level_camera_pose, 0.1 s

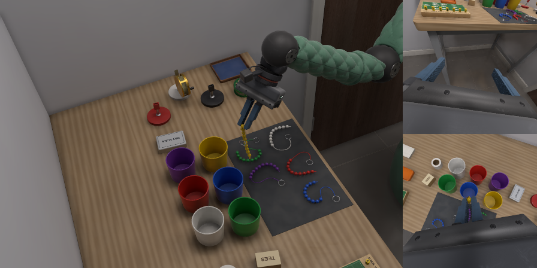R 21 932 857, -45 81 -38, -77 -14 62, 9. L 609 1171 605, -91 41 0, 4 7 100, 110. Camera 1972, -7 75 66, 100 10 0
R505733464455581462423486562009 L652793401409541500504507600110

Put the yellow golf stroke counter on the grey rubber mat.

R515737456455580460421485559007
